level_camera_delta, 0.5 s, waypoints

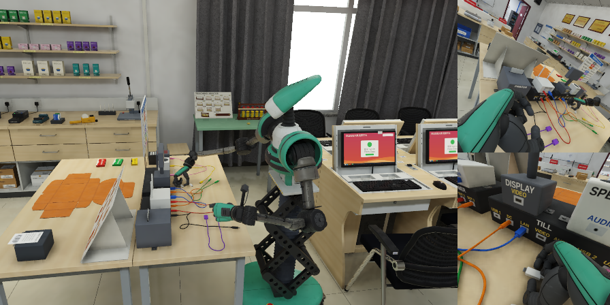R -264 938 1866, 17 89 -42, -93 0 -38, 10, tips 17 29 106, 18 65 108, 7 43 74, -10 40 66, -21 39 60. L -6 718 1263, 0 40 92, 100 -1 1, 10, tips 17 -29 106, 17 -65 108, 7 -44 74, -10 -40 66, -21 -39 59. Base. Camera 934, 1 35 94, 100 -3 0

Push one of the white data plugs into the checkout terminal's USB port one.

R500500500500500500493t500505500i501494500m500500500r500500500l500500500 L500500500500500500501t499500500i500500500m500500499r500500500l501500499 B500500500
